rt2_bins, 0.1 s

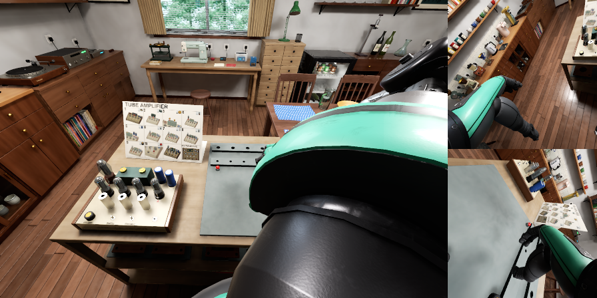R 238 -596 112, 23 -22 -95, 72 69 1, 54, tips 14 12 124, 23 81 125, 6 81 125, -10 40 66, -21 39 60. L 311 414 494, 0 0 -100, -100 0 0, 96, tips 15 12 123, 21 -106 124, 4 -106 125, -13 -107 122, -28 -104 102. Base. Head -50 40. Camera 63 -65 661, 47 -58 -66, -77 -64 2

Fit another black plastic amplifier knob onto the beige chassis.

0 123 112 122 127 128 130 111 128 128 128 128 128 128 128 128 128 128 128 128 128 128 128 128 128 128 128 128 128 0 128 128 128 128 128 128 128 128 128 128 128 128 128 128 128 128 128 128 128 128
